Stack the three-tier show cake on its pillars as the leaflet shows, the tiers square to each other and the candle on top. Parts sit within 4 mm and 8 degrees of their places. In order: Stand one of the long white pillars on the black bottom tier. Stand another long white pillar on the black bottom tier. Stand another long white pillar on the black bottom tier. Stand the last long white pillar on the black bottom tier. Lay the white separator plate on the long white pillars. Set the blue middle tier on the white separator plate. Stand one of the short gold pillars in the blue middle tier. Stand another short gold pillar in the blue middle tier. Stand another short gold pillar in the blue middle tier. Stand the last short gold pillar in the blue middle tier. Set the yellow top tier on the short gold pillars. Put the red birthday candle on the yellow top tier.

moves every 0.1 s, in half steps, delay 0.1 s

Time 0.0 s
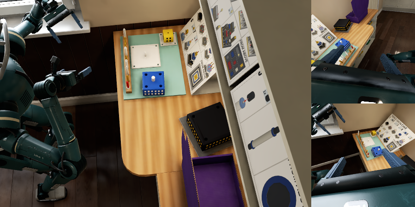C560 R424799465533555576593467484110e423823375 L404824531555551434416531455110e341861585

hold
B501499500
B503496499
B505493498
B508489498
B510485498
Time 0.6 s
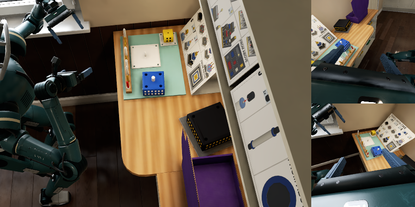C560 R425799464533556576593467484110e424823373 L406824530555551433416531455110e342861584

B513482497
B515479495
B518476495
B520473495
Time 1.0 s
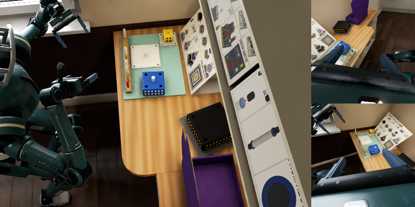C560 R432799456534555576593467483110e430823366 L413824523554551433416531456110e350861578

B522470494
B523468493
B524466493
B525464493
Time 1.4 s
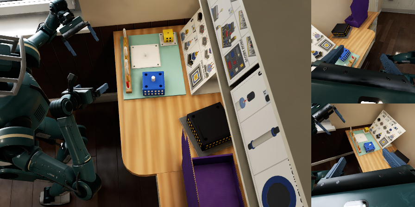C560 R443799444535555575592467481110e440823353 L425824510553551432415531458110e364861567

B527462493
B528462493
B528461492
B528461492
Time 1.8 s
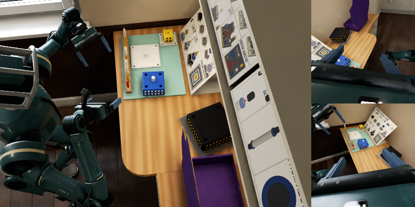C560 R457799428537555575592467480110e452823338 L440824495551551431414531459110e380861552

B528460492
B528460492
B528461493
B527463493
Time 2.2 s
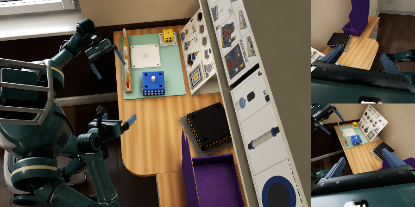C560 R471799410538556574592467477110e464823320 L456824477550551430413531462110e397861536

B526464493
B525465493
B524467493
B522470494
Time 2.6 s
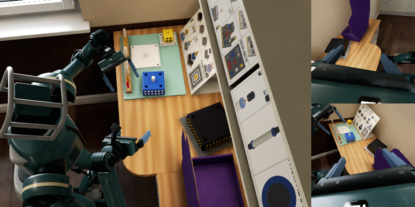C560 R484799394540555573591467475110e475823304 L471824461548551429412531463110e413861522

B520472495
B518475495
B516478495
B514481496
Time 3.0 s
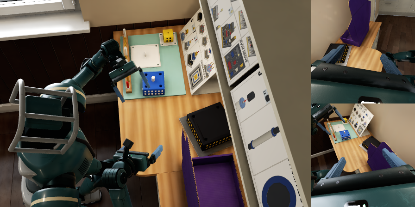C560 R494799381541555572591467474110e483823291 L481824449547551428412531465110e425861510

B511484497
B509488498
B506491498
B504495499
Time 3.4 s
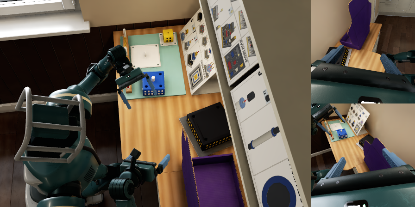C560 R499799373542555572590467473110e487823284 L488824441546551427411531466110e431861503

hold
hold
hold
hold
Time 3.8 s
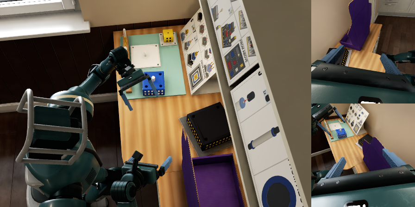C560 R500799372542555572590467473110e488823282 L489824440546551427411531466110e433861502

hold
hold
L499504508498496501460
L496508518498490504460
L493512533498480507460
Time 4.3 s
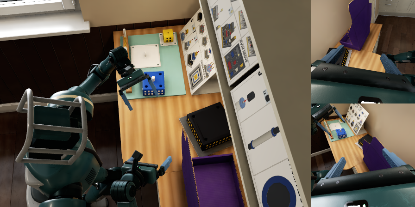C560 R500799372542555572590467473110e488823282 L489824441547551427412531465109e432861502

L490518546499472508460
L489522554497466510460
L488524557496464511460
L490524559496464511460
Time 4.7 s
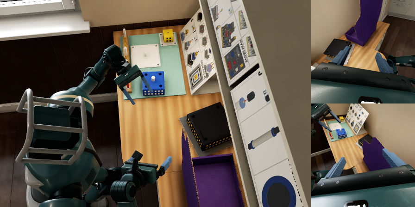C560 R500799372542555572590467473110e488823282 L487827450557552436418525448073e426866500

L488524560496464511464e448512495
L488524560496464511500e446508496
L485524559497464512500e448504497
L487524558497464512500e449502496
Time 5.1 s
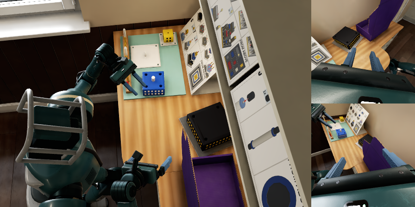C560 R500799372542555572590467473110e488823282 L484832462568555451434517427037e416870498

L485524559496466511500e444498496
L485524559496466511500e445498494
L484524561496464511500e454500493
L481524557496464511500e451496492
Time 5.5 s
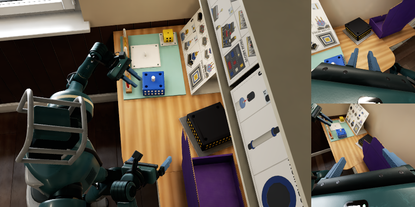C560 R500799372542555572590467473110e488823282 L481838475574560468454510412028e404871496

L478524557497464512500e453494491
L477524558497464512500e466500488
L476524557496464511500e460498488
L472526555496464511500e451490489
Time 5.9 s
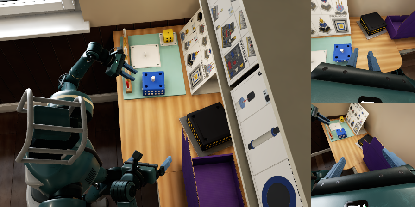C560 R500799372542555572590467473110e488823282 L477843487575565486478504403028e395870494

L469524554497464512500e460492491
L467524553497464510500e466496486
L465524550497464510500e456488486
L461524548496464511500e459486489
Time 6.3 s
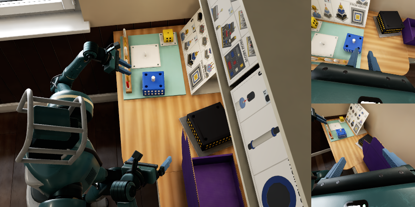C560 R500799372542555572590467473110e488823282 L471848499571571503504500400028e387869491

L460524546496464511500e470492488
L461528545496464511500e471494485
L463534544497464512500e459482486
L467540543497464512500e462482486
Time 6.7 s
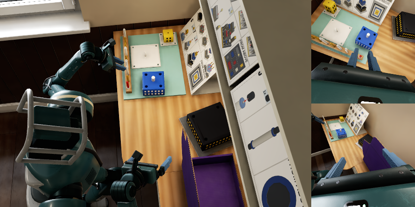C560 R500799372542555572590467473110e488823282 L462853509562576518531498405028e379867488

L475546537496466511500e476492488
L485550529496466511500
L493548523497468510500
L498536514498476507500
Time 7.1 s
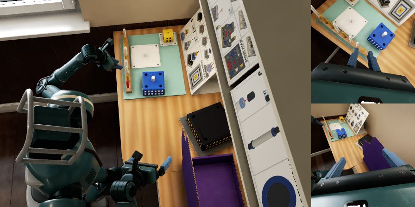C560 R500799372542555572590467473110e488823282 L457863517549582530554499416028e373865486

L500524507498486504500
L500512503500494503500
hold
L500500500
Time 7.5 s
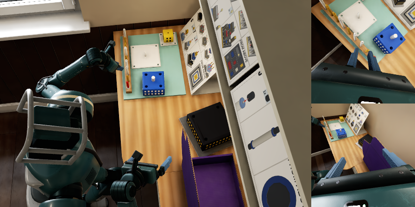C560 R500799372542555572590467473110e488823283 L457869519542584535564500423028e373865486

hold
L501502502
L506514508
L514528515
L521546521
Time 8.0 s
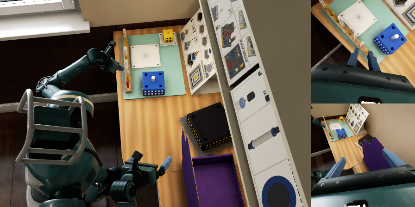C560 R500799372542555572590467473110e488823283 L458871520542584535564500423028e373865486

L528558529
L529562528
L528554524
L521540517
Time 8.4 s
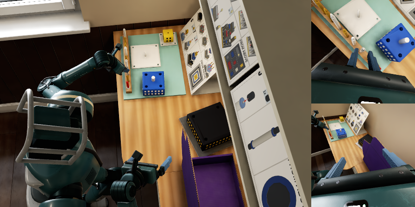C560 R500799372542555572590467473110e488823283 L464883526542584535564500423028e374866486

L514528512502500499480
L506514505
L501504502
hold
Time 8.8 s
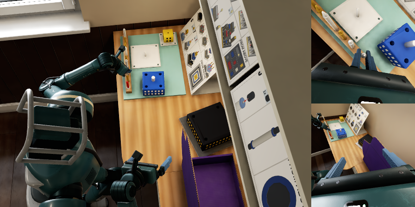C560 R500799372542555572590467473110e488823282 L466888528542584535564500423013e376867486

hold
L502484499
L502464499499502498496
L503434498499510498500
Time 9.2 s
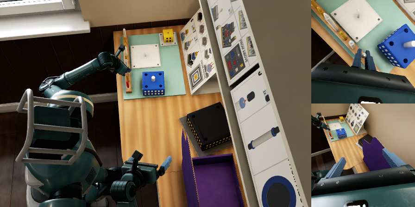C560 R500799372542555572590467473110e488823283 L466886528542584535564500423012e376867486

L510412493499518498500
L521402484500528500500
L536404475500534500500
L559426459500536500500
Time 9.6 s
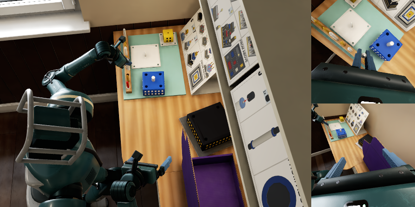C560 R500799372542555572590467473110e488823282 L469867526548583528551500414012e380862493

L578452445500536500500
L587478436500536500500
L590494430500538500500e546448540
L589502426500538500500e545442539
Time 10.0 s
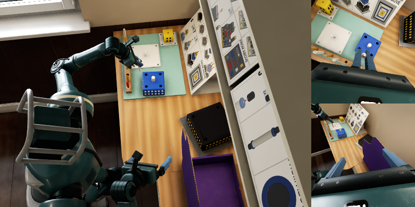C560 R500799372542555572590467473110e488823282 L486858514553584514526500404012e391853504

L587504423499538498500
L585502420499538498500
L581502418499536498500
L578502415499536498500
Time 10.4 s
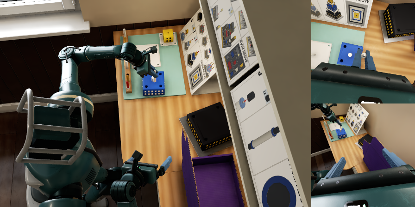C560 R500799372542556572590467473110e488823282 L504859497554584499499500400012e402839512

L575502414499538498500
L574500413500538497500
L572502409500538497500e589392487
L570502408499538498500
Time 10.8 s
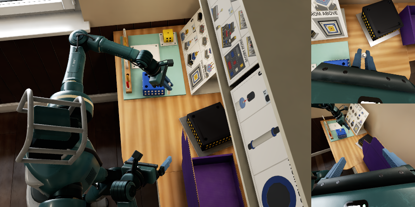C560 R500799372542555572590467473110e488823282 L519859478552584485472500404012e418815515

L568502408499538498500
L568500408499536498500
L568502408499536498500
L568502408499538498500e597472446
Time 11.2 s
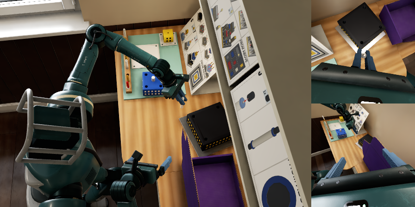C560 R500799372542556572590467473110e488823282 L534860459546584471447500415012e440798508

L566502409499538498500e594476438
L563502411499536498500e588492437
L558502418499532498500e577512443
L544502439499524498500
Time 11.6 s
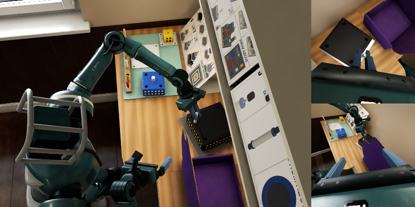C560 R500799372542555572590467473110e488823282 L547860440536584460427499432012e460794495

L528502464499516498500
L513500485499508498500
L504500495
hold
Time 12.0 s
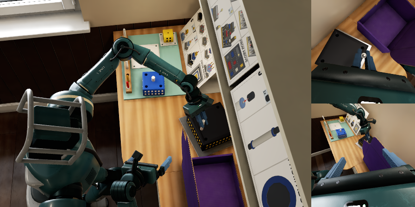C560 R500799372542555572590467473110e488823283 L552861432533583456420499440012e468797489

hold
L501500502
R500504500
R500510500e500510500 Le498506501
R500518500e500518500 L500498500e497512500
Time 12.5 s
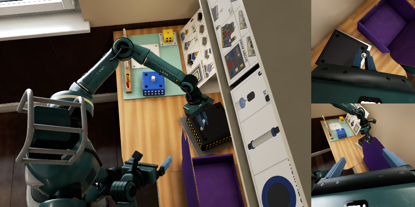C560 R500800372542555572590467473110e488823282 L553860432533583456420499440012e469797488

R500524500e500524500 Le494516499
R500528500e500528500 Le494518499
R500532500e500534500 Le494520499
R500538500e500538500 Le494522499
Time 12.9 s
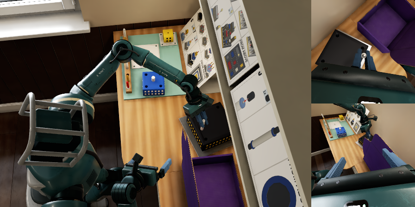C560 R500805372542555572590467473110e488828282 L553860432533583456420500440012e468800488

R500540500e500540500 Le495522496
R500540500e500540500 Le495524496
R500540500e500540500 Le495526496
R500540500e500540500 Le495526496
